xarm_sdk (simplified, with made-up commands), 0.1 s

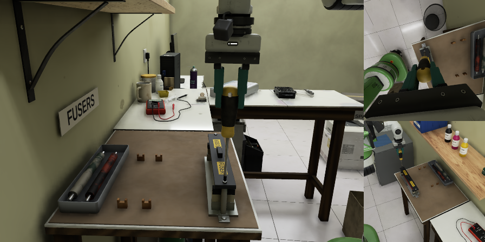R 647 306 258, 0 0 -100, 100 -9 0, 31. Base. Camera 698 876 398, 7 -95 -31, -100 -7 0
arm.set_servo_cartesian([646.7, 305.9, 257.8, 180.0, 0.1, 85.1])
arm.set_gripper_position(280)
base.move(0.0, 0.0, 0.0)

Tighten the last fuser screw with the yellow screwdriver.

arm.set_servo_cartesian([646.7, 305.9, 255.5, 180.0, 0.1, 70.8])
arm.set_gripper_position(194)
base.move(0.1, 0.1, 0.0)
